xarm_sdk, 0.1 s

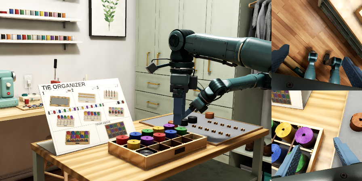R 566 -351 109, 71 -9 -70, -13 -99 0, 68. L 533 183 241, 0 0 -100, 0 -100 0, 110. Base. Camera 457 1022 443, 23 -96 -16, -97 -24 2
right.set_servo_cartesian([565.8, -350.6, 109.0, -179.7, -45.4, -7.4])
right.set_gripper_position(523)
left.set_servo_cartesian([533.2, 182.7, 241.5, 180.0, -0.1, 0.1])
left.set_gripper_position(850)
base.move(0.0, 0.0, 0.0)

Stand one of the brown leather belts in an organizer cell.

right.set_servo_cartesian([549.2, -402.9, 108.1, -180.3, -45.0, -10.0])
left.set_servo_cartesian([533.2, 182.6, 241.5, 180.0, -0.1, 0.1])
base.move(0.2, 0.0, 0.0)
